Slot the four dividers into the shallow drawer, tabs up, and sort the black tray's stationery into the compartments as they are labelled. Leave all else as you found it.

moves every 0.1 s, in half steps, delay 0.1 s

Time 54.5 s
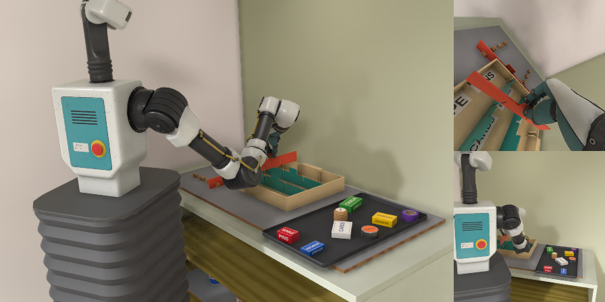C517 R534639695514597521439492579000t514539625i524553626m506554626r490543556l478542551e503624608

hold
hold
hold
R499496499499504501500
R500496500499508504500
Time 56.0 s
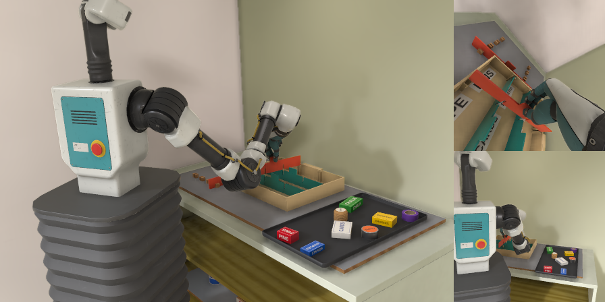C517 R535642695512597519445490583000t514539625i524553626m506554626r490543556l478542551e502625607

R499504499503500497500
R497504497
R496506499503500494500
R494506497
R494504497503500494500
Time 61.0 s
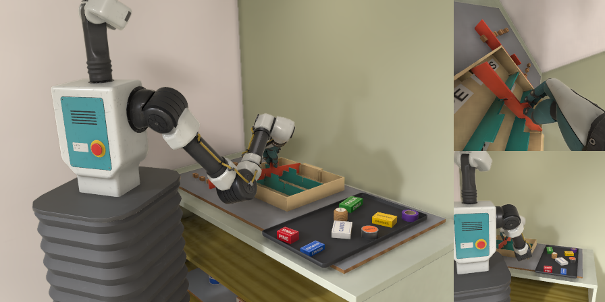C517 R535648695524592532443487581000t514541624i524552626m506554626r490543556l478542551e498631599

R496520499
R496526499
R499530499
R499534499
R499538499
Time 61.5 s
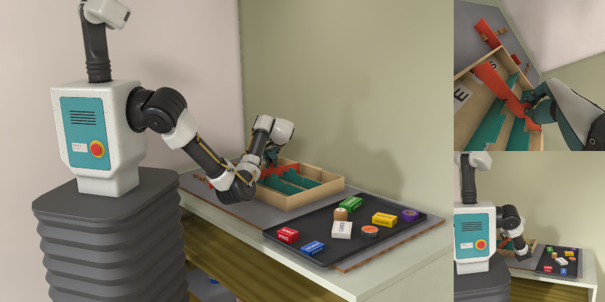C517 R535648695525591533444486581000t513541624i524552626m506554626r490543556l478542551e498632598

R497542500
R497546500
R497550500
R501500504499500501500
hold
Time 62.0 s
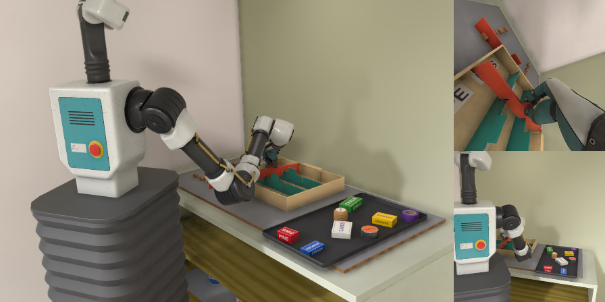C517 R535649695526590534443485581000t512542624i524552626m506554626r490543556l478542551e498632598

hold
hold
R499504504
hold
R501502504501500499500
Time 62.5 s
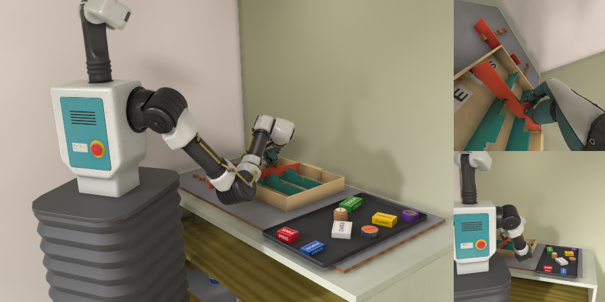C517 R535648695525591533444485581000t514541624i524553626m507554626r490543556l478542551e498632598

R503500503504498499500
R503498503506498497500
R501498501508500494500
R499498501508500491500
R497498500508500489500
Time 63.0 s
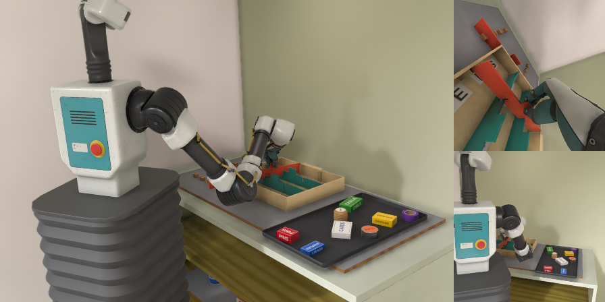C517 R535648695526590536443483581000t514541624i524553626m507554626r490543556l478542551e498632595

R494498500508500489500
R494498500507500490500
R494500500506500491500
R496504499
R496510499
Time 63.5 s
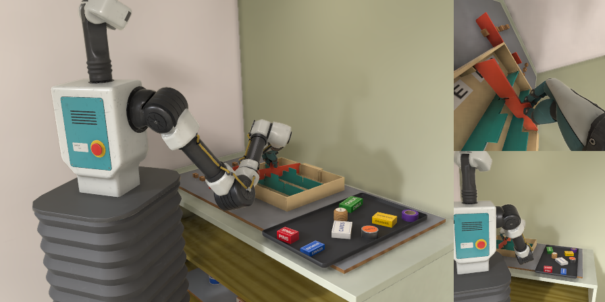C517 R535648695531586540442483580000t514541624i524553626m507554626r490543556l478542551e497634593

R497514500
R497518500
R497522500
R497526500
R497530500
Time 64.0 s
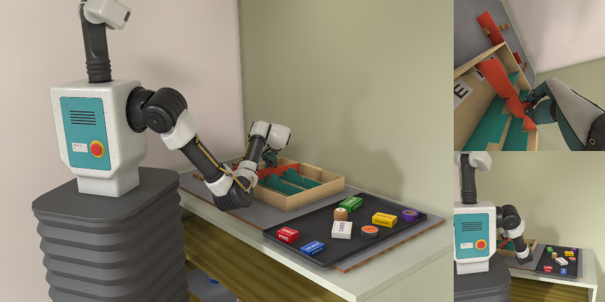C517 R535648695533585542442483580000t513542624i524552626m506554626r490543556l478542551e496635593

R497534500
R497538500
R499542501
R499546501
R499550501
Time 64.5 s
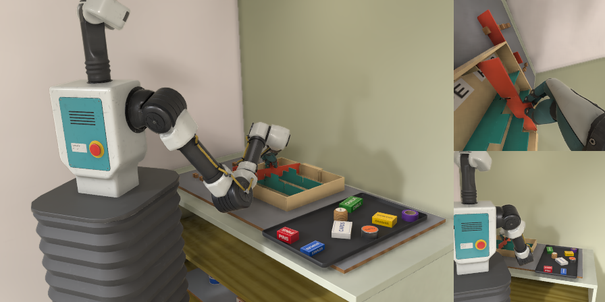C517 R535649695533584543442482580000t512542623i524553626m506555626r490543556l478542551e496635593

R500500506500500500500
hold
R501502507
hold
hold
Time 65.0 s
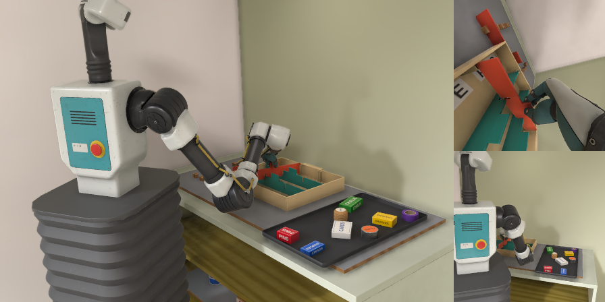C517 R535649695533584543443482580000t513542624i524553626m507555626r490543556l478542551e496635592

hold
hold
R501500501501500501500
R503498500504498501500
R501498499506498497500
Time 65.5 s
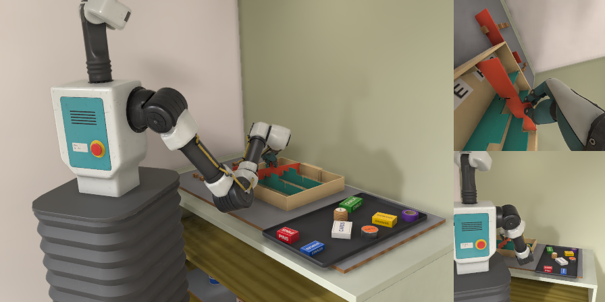C517 R535649695532584544443480580000t513542624i524553626m507555627r490543556l478542551e496635592

R497500497508500491500
R494500497508500489500
R493500496508500489500
R493498496507500490500
R493500496504500493500
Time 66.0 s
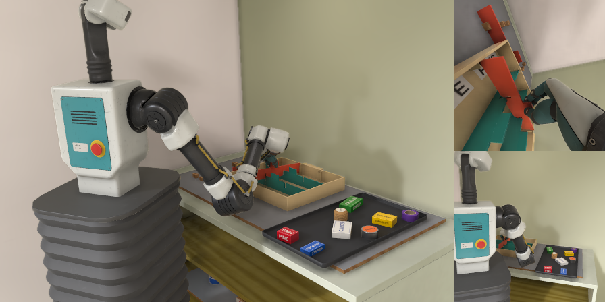C517 R535649695537579548441480578000t513542624i524553626m507555627r490543556l478542551e495636588

R494504497503500494500
R494508497
R496512499
R496516499
R497520500
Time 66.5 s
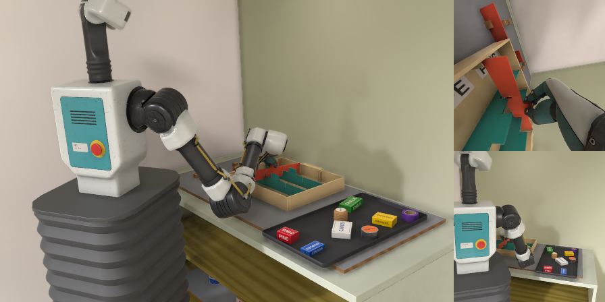C517 R535649695539577550441480578000t512542623i524553626m507555627r490543556l478542551e494637588

R499524499
R499528499
R499532499
R499536499
R500540500
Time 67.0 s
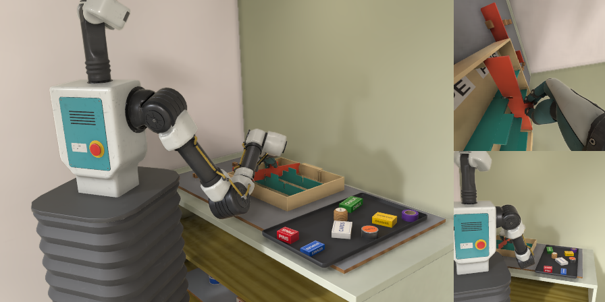C517 R534649695540576551441479578000t511543623i524553626m506555627r490543556l478542551e493637587

R500544500
R500548500
R500552500
R501500507500500500500
hold
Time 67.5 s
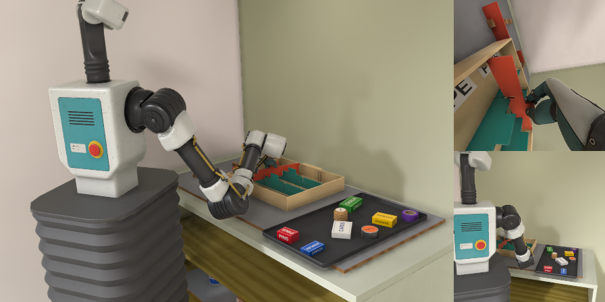C517 R534650694541575552441478578000t509543623i524553626m506555627r490543556l478542551e493638587

R501502507
hold
hold
hold
R499504501
R500502500501498501500
